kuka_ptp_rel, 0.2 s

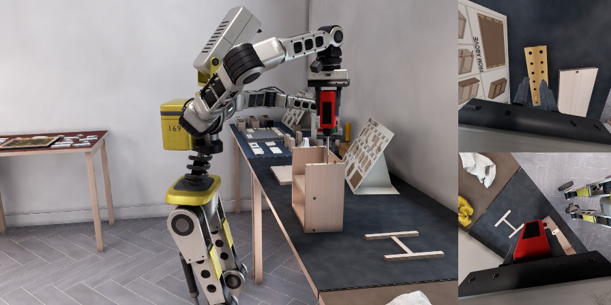R joints 137 38 -114 87 -56 99 147, 442 -209 1240, 1 0 -100, -97 23 -1, 42. L joints 82 63 -91 79 88 -82 -77, 482 415 945, 0 0 -100, -100 5 0, 22. Torso joints 462. Base. Camera 380 -1414 1432, -19 95 -25, 98 18 -3

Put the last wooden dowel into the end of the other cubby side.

R: GRIP(32.0)
L: PTP_REL {A1 -3.44, A2 1.11, A3 0.25, A4 -6.44, A5 0.72, A6 3.28, A7 0.01}
